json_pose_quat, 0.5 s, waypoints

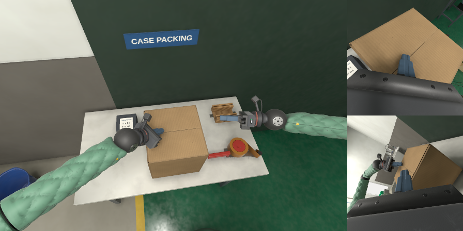R 682 -91 352, 36 91 -19, 58 -38 -72, 0. L 707 182 294, 38 -65 -66, -86 -50 0, 0. Camera 344 235 1014, 51 -15 -85, -24 -97 3
{"right": {"position": [0.682, -0.091, 0.352], "rotation": [0.539, -0.758, -0.141, -0.339], "gripper": 0.000}, "left": {"position": [0.707, 0.182, 0.294], "rotation": [0.204, 0.790, -0.455, 0.356], "gripper": 0.000}}

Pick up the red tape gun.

{"right": {"position": [0.659, -0.122, 0.343], "rotation": [0.584, -0.743, 0.035, -0.326], "gripper": 0.015}, "left": {"position": [0.707, 0.182, 0.291], "rotation": [0.204, 0.791, -0.456, 0.353]}}
